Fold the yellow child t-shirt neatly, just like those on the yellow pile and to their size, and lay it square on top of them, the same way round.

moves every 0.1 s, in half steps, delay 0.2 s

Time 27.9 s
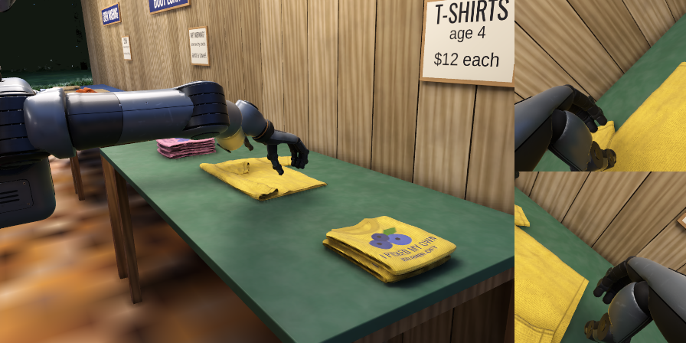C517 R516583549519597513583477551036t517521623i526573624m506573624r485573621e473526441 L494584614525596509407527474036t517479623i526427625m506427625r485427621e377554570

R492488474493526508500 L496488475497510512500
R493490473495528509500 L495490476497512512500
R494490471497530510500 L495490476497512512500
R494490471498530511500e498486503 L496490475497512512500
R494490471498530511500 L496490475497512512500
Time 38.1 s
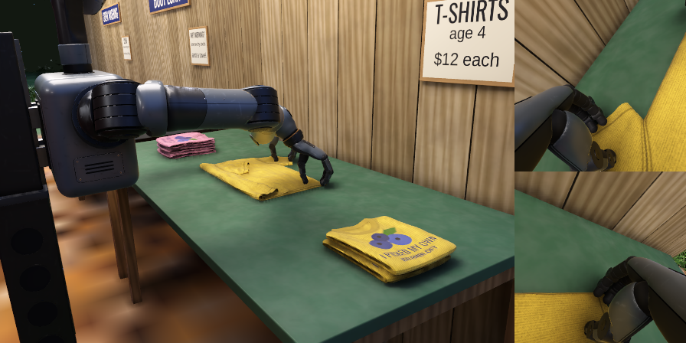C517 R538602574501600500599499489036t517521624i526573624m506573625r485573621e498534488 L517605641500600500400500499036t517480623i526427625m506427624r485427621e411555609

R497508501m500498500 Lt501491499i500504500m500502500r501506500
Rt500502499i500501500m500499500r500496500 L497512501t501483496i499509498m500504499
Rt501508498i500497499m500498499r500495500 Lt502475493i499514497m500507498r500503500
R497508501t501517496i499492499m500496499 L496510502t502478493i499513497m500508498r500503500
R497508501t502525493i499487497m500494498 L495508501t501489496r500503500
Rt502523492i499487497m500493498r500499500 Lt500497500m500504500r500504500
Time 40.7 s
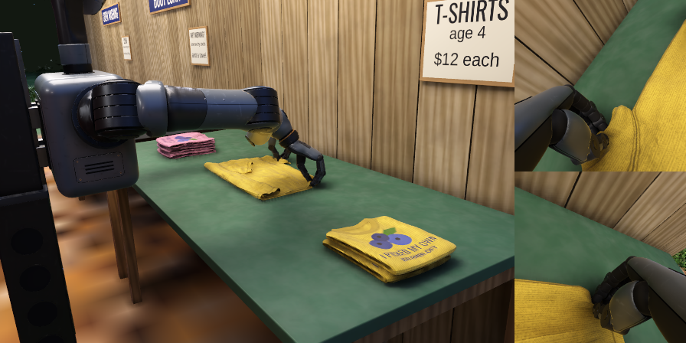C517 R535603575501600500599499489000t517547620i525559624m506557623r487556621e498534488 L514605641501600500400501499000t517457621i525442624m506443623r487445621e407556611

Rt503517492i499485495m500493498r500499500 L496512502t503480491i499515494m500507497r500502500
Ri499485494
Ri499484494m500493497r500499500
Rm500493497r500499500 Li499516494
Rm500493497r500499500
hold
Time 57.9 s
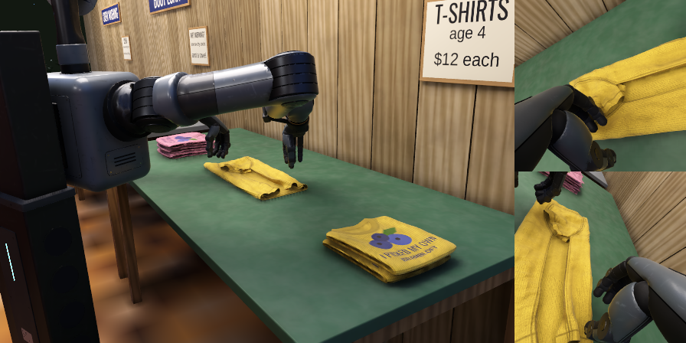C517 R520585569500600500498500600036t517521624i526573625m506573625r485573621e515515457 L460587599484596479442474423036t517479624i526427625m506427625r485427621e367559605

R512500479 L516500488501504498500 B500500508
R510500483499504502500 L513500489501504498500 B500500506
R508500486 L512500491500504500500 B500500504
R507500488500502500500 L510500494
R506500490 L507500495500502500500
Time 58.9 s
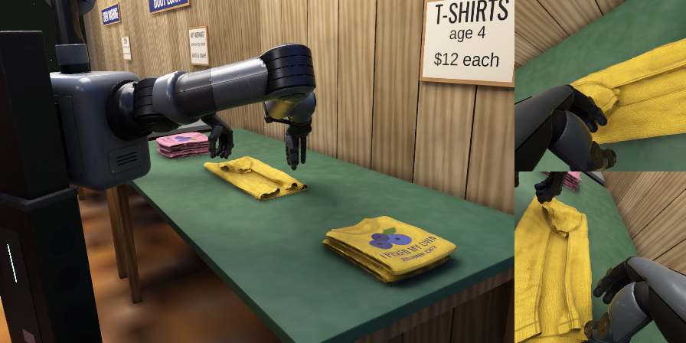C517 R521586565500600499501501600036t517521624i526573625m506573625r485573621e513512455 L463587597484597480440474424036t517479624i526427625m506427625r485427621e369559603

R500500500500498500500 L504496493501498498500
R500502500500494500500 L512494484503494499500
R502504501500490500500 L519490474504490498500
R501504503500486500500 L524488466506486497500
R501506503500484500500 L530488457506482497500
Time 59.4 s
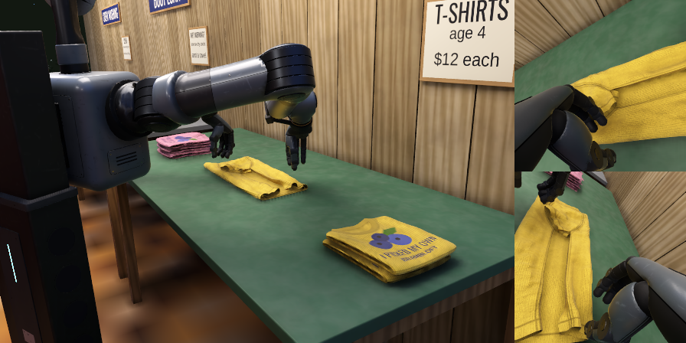C517 R522586565500600499498501600036t517521624i526573625m506573625r485573621e513512455 L464586594485597481442475422036t517479624i526427625m506427625r485427621e371559603

R502506504500482500500 L534490453507480495500e550484490
R503506502502482501500 L536490449507480495500e550462497
R503506502502480501500 L536492449509480496500e552450498
R501508503500480500500 L535494451507480495500e551446495
R500508504500480500500 L534496453507478495500e552446491
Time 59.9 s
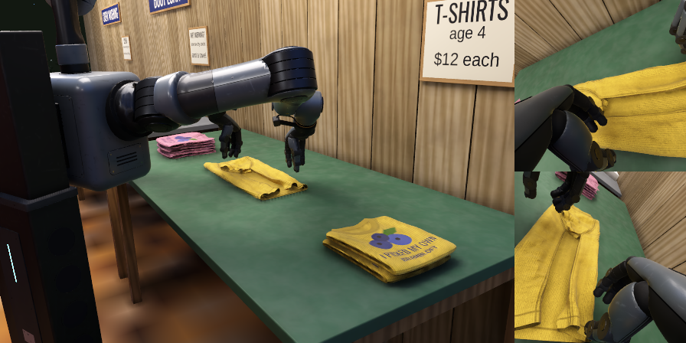C517 R522588566500600500482500598036t517521624i526573625m506573625r485573621e514513457 L473583582491599485456483412036t517479624i526427625m506427625r485427621e382555600

R502506504500480500500 L534498450507480495500e556444484
R503506502500480500500 L534500450507480495500e558448476
R503506502500480500500 L535504451506480497500e556446470
R501508503500480500500 L535508451505480499500e560450461
R502508501500482500500 L534514453505480499500e556454456
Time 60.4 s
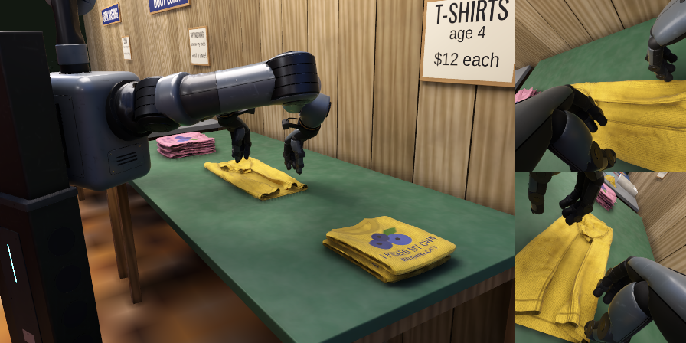C517 R523590566500600500464500593036t517521624i526573625m506573625r485573621e516516461 L483583569497600492474491404036t517479624i526427625m506427625r485427621e397541597

R503506502500482500500 L533520452505482499500e551458451
R503506502500480500500 L532526454505482499500e551464444
R503506502500482500500 L531530455505482499500e549468438
R502508501500484500500 L527530460504482498500e544472440
R502504501500486500500 L523526467504486498500e536484447
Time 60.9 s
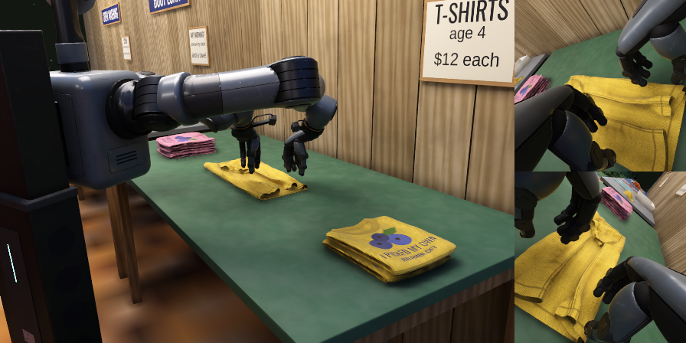C517 R524592567500600500448500585036t517521624i526573625m506573625r485573621e517518465 L492589557499600497492497400036t517479624i526427625m506427625r485427621e412529584

R501502503500490500500 L516518477503490499500e524490458
R499504502500492500500 L510514483501492498500e515496470
L505508491e508496486
L501502498500500500500
hold
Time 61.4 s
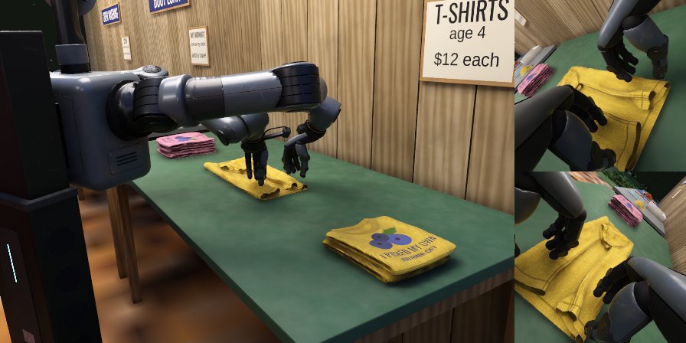C517 R524593567500600500439500579036t517521624i526573625m506573625r485573621e518521468 L497595550500600500503500400036t517479624i526427625m506427625r485427621e421525570

hold
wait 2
R500508500 L501508498
R500516500 L500516496
R500522500 L501522494
R501524498 L500524496e503524495
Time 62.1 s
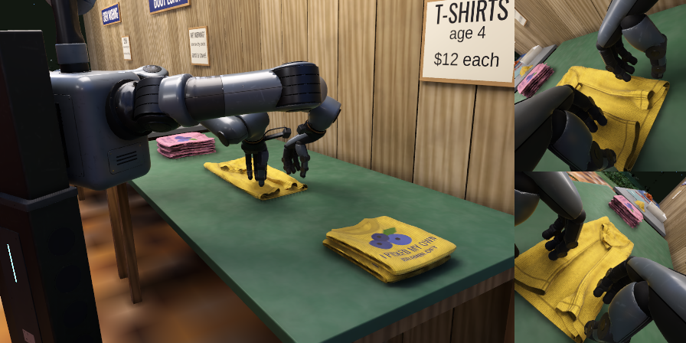C517 R524594567500600500439500579036t517521624i526573625m506573625r485573621e518521468 L497595550500600500503500400036t517479624i526427625m506427625r485427621e421525570

R499524497 L500524496e502534497
R500520500 L500520496e503528495
R500512500 L499512497e502514497
Le500504500
hold
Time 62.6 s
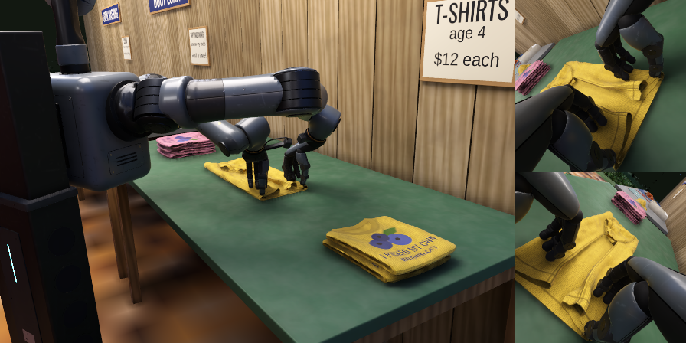C517 R524600567500600500439500579036t517521624i526573625m506573625r485573621e518523469 L497601549500600500503500400036t517479624i526427625m506427625r485427621e421531568

hold
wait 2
Rm500499500r500499500 Lm500501500
R500504500 L500504500
R500506500 L500506500
R500508500 L500506500
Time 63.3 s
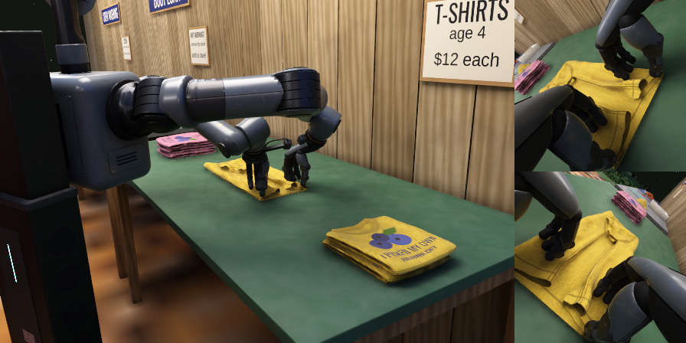C517 R524600567500600500439500579036t517521624i526573625m506573625r485573621e518523469 L497602548500600500503500400036t517479624i526427625m506427625r485427621e421531568

R500506500 L500506500
R498506499 L498506499
R498508499 L498506499
R500508500 L500506500
R500506500m500501500 L500506500
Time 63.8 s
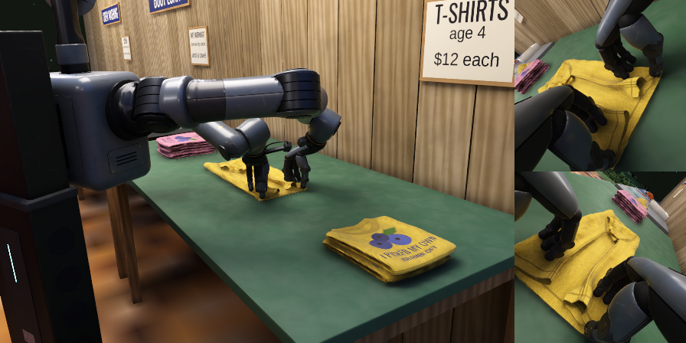C517 R524602567500600500439500579036t517521624i526573625m506572624r485572621e518524470 L497604548500600500503500400036t517480624i526427625m506428625r485427621e421532568

hold
L500506500t500499500
R501506498t500501500 Li500501500
R501508498
hold
Ri500499500m500501501
Rm500502501 Lm500499500
R500506500t500503500m500500501r500496500 L502508501t500497500i500502500m500501500r500505500
Rt501508499i500496500m500499500r501494500 L501506503t501492499i500505499m500502499r501507500
R499508502t501516496i499491498m500496499 Lt501485497i499509498m500505499
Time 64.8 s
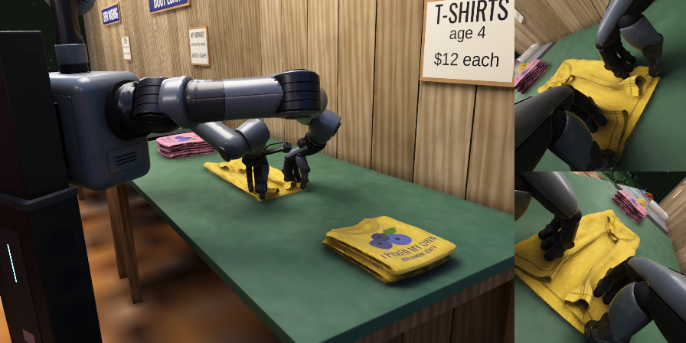C517 R524602567500600501439500579035t517521624i526572625m506572624r485572621e518524470 L497604548500600500503500400035t517479624i526427625m506427625r485427621e421533568

R499508502t502522494i499487497m500493498r500497500 L501506503t502477494i499513497m500507499r500504500
R499506502t502519494i499487497m500493499r500497500 L501506503t502478493i499513497m500508499
Rt501511497r500497500 L501506503t501487496m500506499r500503500
R500504500t500505499m500497500r500496500 L501504503t500495499i500506499m500505500r500504500
R499506502t500501500i500496499r500496500 L500504504t500500501i500504500m500503500r500504500
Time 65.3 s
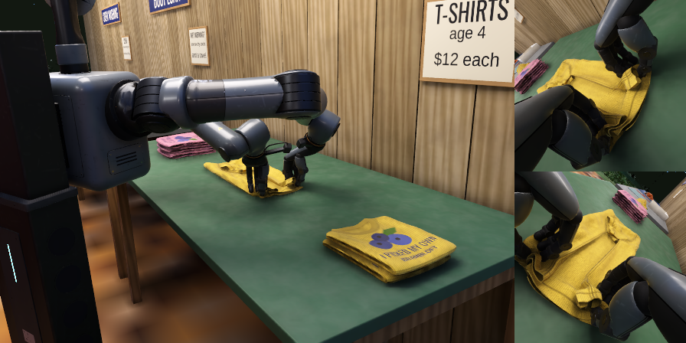C517 R524603568500600500439500579005t518542619i525561622m506565623r486566621e518525470 L497605549500600500503500400004t518458619i525439622m506435623r486435621e421533568

Rt500501500i500496500 Lr500504500
R499508502t500499501i500498500r500497500 L501506503t500502501i500502500m500501500r500504500
R499508502t500503499i500496499m500498500 L500508504t500502501i500501500
R499508502t500503499 Lt500503502i500500501m500501501r500502500
R499508502t501510497i499493499m500496500r500499500 L500506504t500498500i500501500m500502501
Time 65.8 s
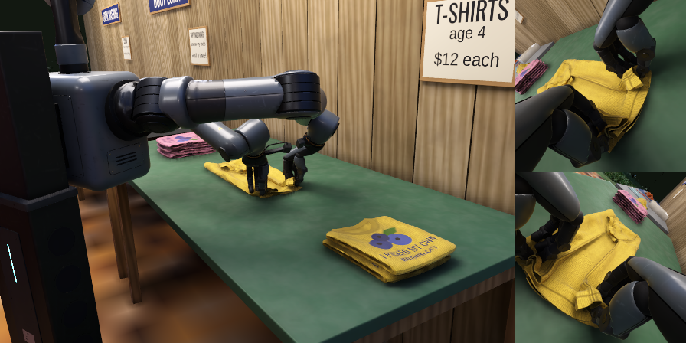C517 R523603568500600500439500579004t518541620i525560623m506563623r486561621e518525471 L497605550500600500502500400003t518459620i525442623m506438623r486441621e421533568

R498508503t501512496i499492498 L500506504t501494498i500503499m500502500r500502500
R498508503499500502500t502516494i499490497m500494499r500499500 L499508506t501490497i500505499m500504500r500502500
R498508503t502517493i499490496m500494498r500498500 Lt501492497m500503499
R497508505t502518492i499488496m500494498r500498500 L499506506t502485494i499509497m500505499r500501500
Rt502519492m500494498r500498500 Lt502483493i499509496m500505498r500502500
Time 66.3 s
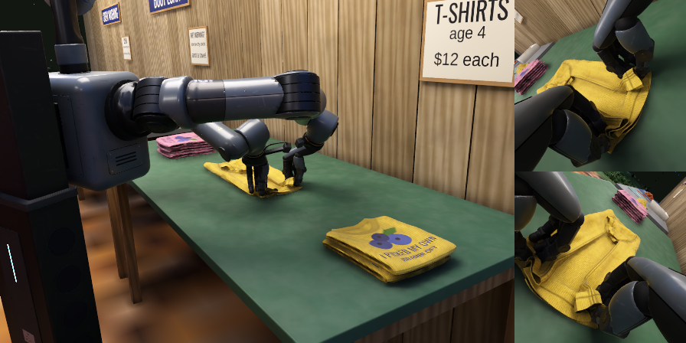C517 R523603569500600501439500579002t518541621i525558623m506561623r486559621e518525471 L497605551500600500502500400001t518460621i524443623m506441623r487443621e421533569

R498508503m500493498 L500508507t502480491i499511495m500505498
R498508503t502520491i499487495r500498500 Lt503479491i499512495m500505498
R497508505 L500506507
Ri499486495m500493497 L500506507
R498508503 Li499513495r500501500
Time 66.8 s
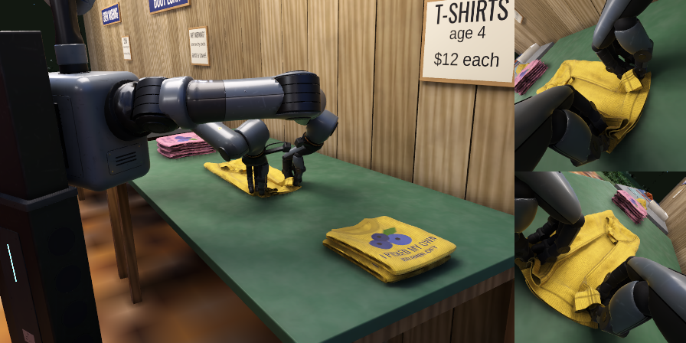C517 R523603570500600501439499579001t518541621i525558624m506559624r487556621e518525471 L497605551500600500502500400000t517459621i524444623m506445622r487446621e421533570

Lt503479490i499514495m500505498
Rm500492497r500499500
Rt502521490 Lr500501500
hold
R500508500i499486494
L501508503i499514494
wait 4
R500504500 L501502503
R500496500 L501496503e504482498
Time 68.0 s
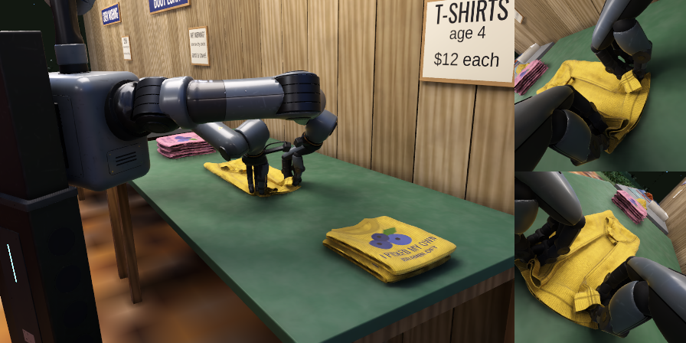C517 R522603570500600501439499579001t518541621i524558624m506559624r487554621e518525472 L497604552500600500502500400000t517459621i524444624m506445623r487447621e421533570

R499488502 L500486504e505474499
R498480503 L498476503e503474502
R496470507 L495468504e497474510
R494462510e500496500 L492464509e497464510
R491458516e500488504 L489458515500498500500e492452514
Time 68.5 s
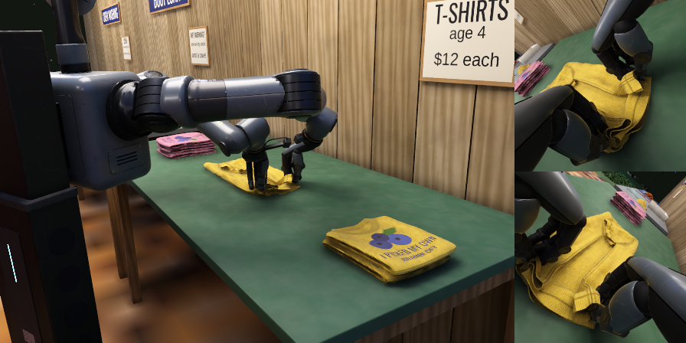C517 R522600570500600500439500579001t518541621i524558624m506559624r487554621e518524471 L497601553500600500503500400000t516458621i524444624m506445623r487447621e421528570

R489458519 L488454521e490458517
R487456527 L486454524e483466525
R485458530 L480456530
R482460536 L477456535
R480462539 L477460540500498500500
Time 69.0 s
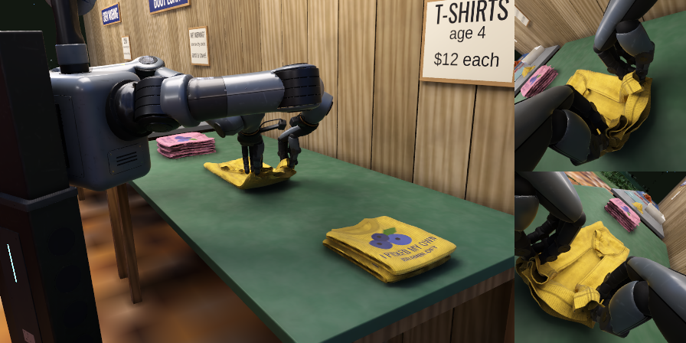C517 R519588576500600500439500579001t518541621i524558624m506559624r487554621e518521473 L493589558500600500503500400000t516458621i524444624m506445623r487447621e418518575

R478462543 L475462543
R479466544500502500500 L473466542
R487482527 L482480527501498503500
R495494509
R501500498
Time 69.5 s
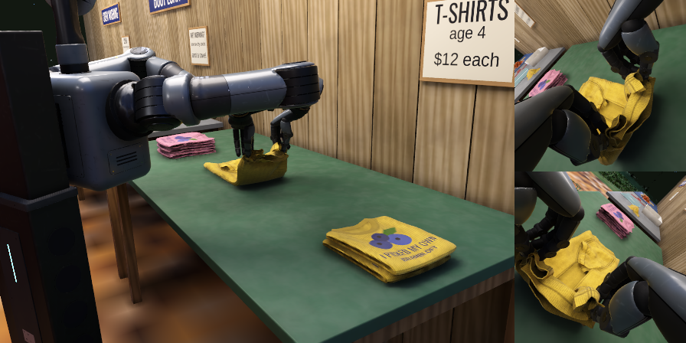C517 R514578586500600500440500580001t518541621i524558624m506559624r487554621e519521481 L487579568501600500505500400000t516458621i524444624m506445623r487447621e410511585

hold
hold
hold
R497500501 L499500502
R497500501
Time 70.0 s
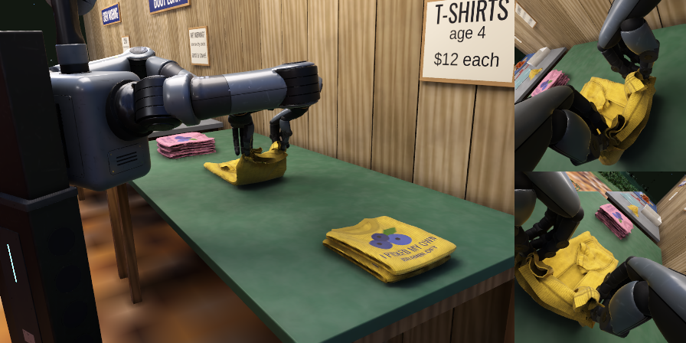C517 R514578587500600500440500580001t518541621i524558624m506559624r487554621e519521481 L487579569499600500505500400000t516458621i524444624m506445623r487447621e410511585

hold
L499500502
hold
hold
R500500500
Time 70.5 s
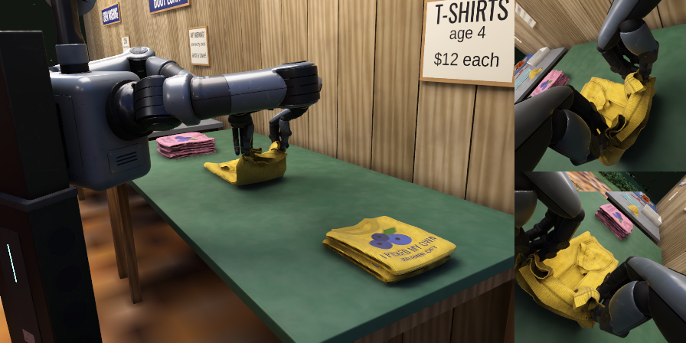C517 R513578587500600500440500580001t518541621i524558624m506559624r487554621e519521482 L487579569499600500505500400000t516458621i524444624m506445623r487447621e410511585

R493494512 L494494510
R483484534 L479482532
R475476550 L468476551500498500500e459478534
R469476558e494494554 L463476560
R469480558 L463478560500498500500
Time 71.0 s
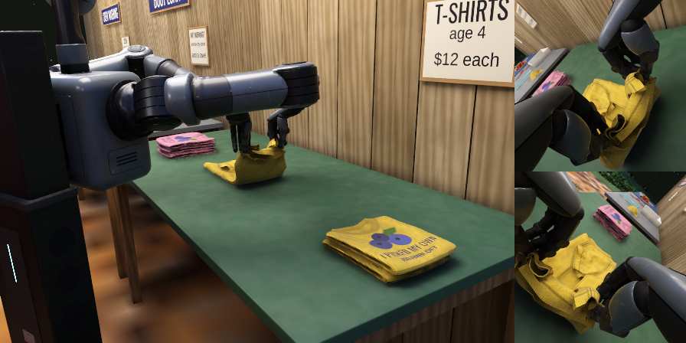C517 R511576591499600500440500580001t518541621i524558624m506559624r487554621e518521484 L484577573499600500505500400000t516458621i524444624m506445623r487447621e407510588

R471484557 L464482558500496500500
R472490556 L465488556
R470494556 L467494557
R469498558 L466498559500498500500
R470500559 L464500558e457492522
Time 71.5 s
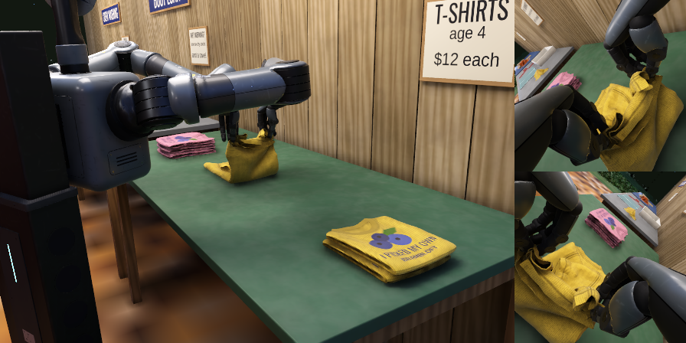C517 R503572607499600500440500580001t518541621i524558624m506559624r487554621e516521499 L475572589500600500508500400000t516458621i524444624m506445623r487447621e395506597

R472506556501502498500 L465504556500498500500
R473510551 L467510553500498500500
R474514549e474504552 L468516551
R475518548500500500500e471502550 L470518547502498501500
R476520546 L471522546
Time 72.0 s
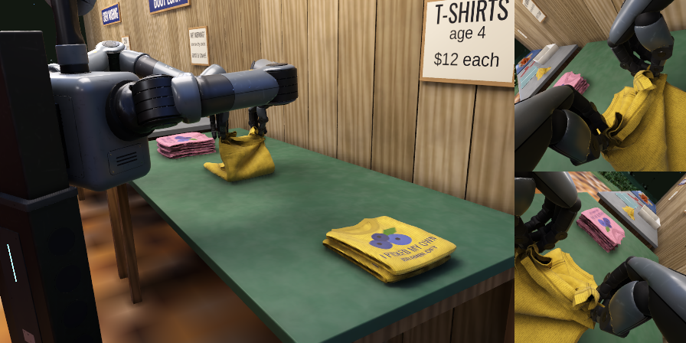C517 R495573622500600500440500580001t518541621i524558624m506559624r487554621e510523514 L466574604500600500509500400000t516458621i524444624m506445623r487447621e383506603

R478524543 L475526543500498500500
R481528537 L478528538500498500500
R484532532 L478534534
R486536529 L483536529500498500500
R488538525 L486538524e490512506
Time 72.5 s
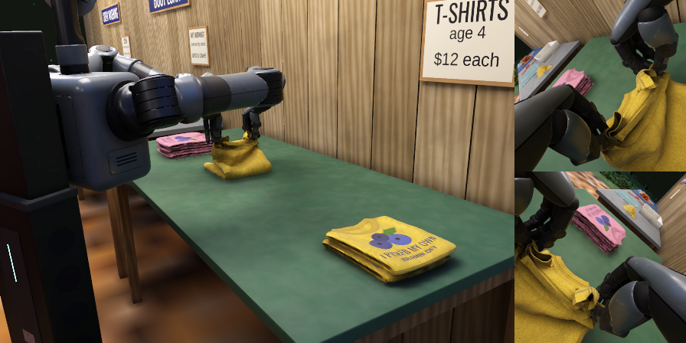C517 R489580633500600499440501580001t518541621i524558624m506559624r487554621e502526526 L459581616499600500511500401000t516458621i524444624m506445623r487447621e375509607

R492538518 L488538521e495512504
R495534513 L491536516e495514504
R495530509 L493532508e498516503
R497526505 L496526502e502510501
R499520502 L499522502
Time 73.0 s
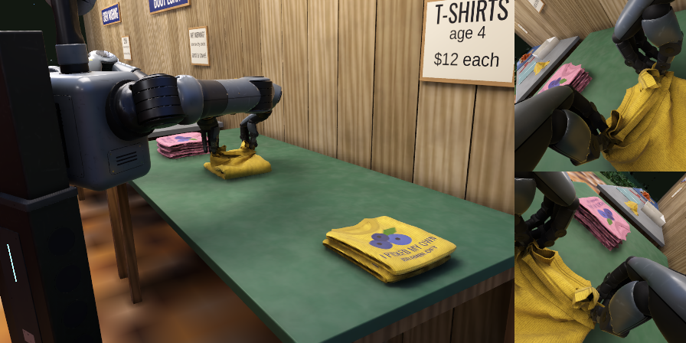C517 R487590639500600499440500580001t518541621i524558624m506559624r487554621e495531533 L455591622499600500512500401000t516458621i524444624m506445623r487447621e372513609

R500516500 L500516500
R500510500 L500510500
hold
hold
hold
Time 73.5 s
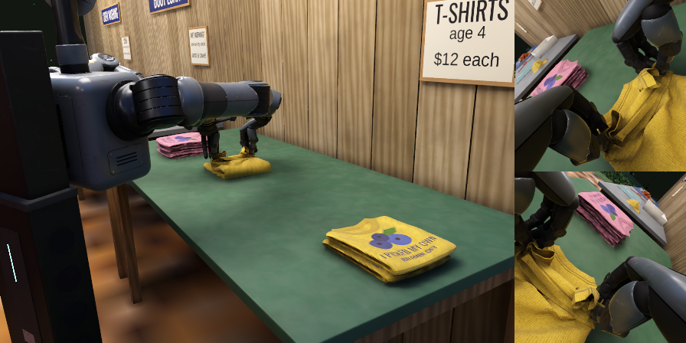C517 R487594639500600499440500580001t518541621i524558624m506559624r487554621e494534534 L455596622499600500512500401000t516458621i524444624m506445623r487447621e373515609

hold
hold
R501498498 L499498497
hold
hold
L500500500
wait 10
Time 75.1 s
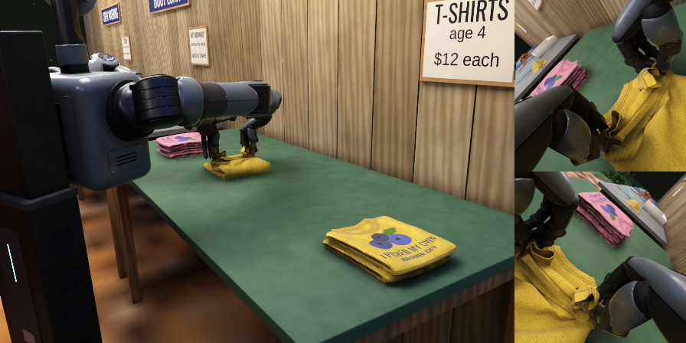C517 R487594639500600499440500580001t518541621i524558624m506559624r487554621e494534534 L455595622499600500512500401000t516458621i524444624m506445623r487447621e373515609

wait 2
R503500495 L503502495
R505502491 L505502491
R506502490 L506502490
R506502490t502521491 L505502491t504479491
R503502495t501514494i499490496m500495498r500502500 Lt503486494i499510496m500502499r500498500
R497502501t500501500i500498499m500499500r500505500 L499502502t502499500i500502499m500498501r499494500
R495500504t499490502i500504500m500504500r499508500 L500500504t501510502i501494501m500492502r499490500
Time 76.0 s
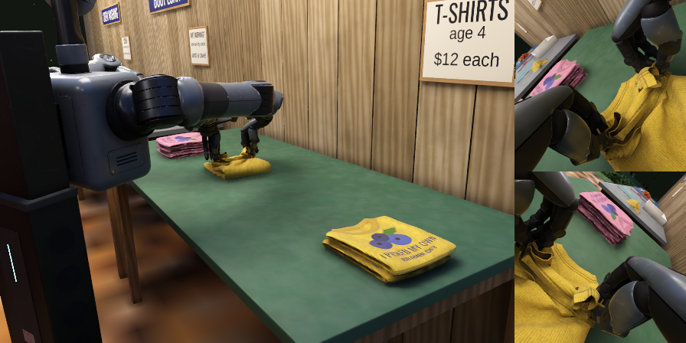C517 R488594637500600500440500580001t518541621i524558624m506559624r487554621e496534532 L456596620499600500512500401000t516458621i524444624m506445623r487447621e374516609

R496500507m500503500 L499500506i500496501m500494502r499494500
R497500505t499486502i501508501m500506500r499507500 L499500506t500514502i501491501m500492501r499492500
R495500504t500494501i500503501m500502500r500503500 L499500506t500505501i500497500m500498500r500498500
R495498504t500494500i500505500m500505500r500505500 L500498504t500507501i501494500m500494500r499494500
R495498504t500499500i500501500m500502500r500502500 L500498504t500501500i500499500m500498500r500498500
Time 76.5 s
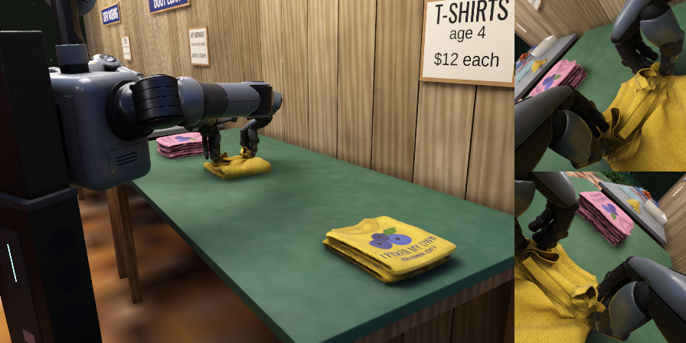C517 R487595638500600499440500580016t517531623i525563624m506563624r486563621e495534533 L456596621499600500512500401014t517468623i525438625m506438625r486438621e374516609

R497498505t500495500i500505500m500506500r499506500 L499500506t500506500i501494500m500494500r499494500
R497500505t500498500i500502500m500502500r500503500 L499500506t500501500i500499500m500499500r500499500
R495500504t500495500i501506500m500505500r499506500 L499500506t500506500i501494500m500494500r499494500
R496500502t500496500m500504500 L500500504
Ri500503500
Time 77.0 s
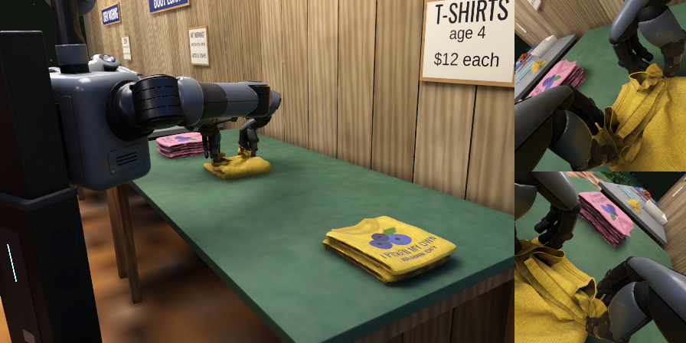C517 R486595640500600499440500580028t517524624i526569625m506569624r485570621e493534535 L456596623499600500512500401027t517475624i525431625m506432625r485431621e374516609

hold
hold
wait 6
R498500503509502505500 L500500504509502501500
R497502505516506512500 L499502506521506500500
R497504505520506514500 L499504506524508502500
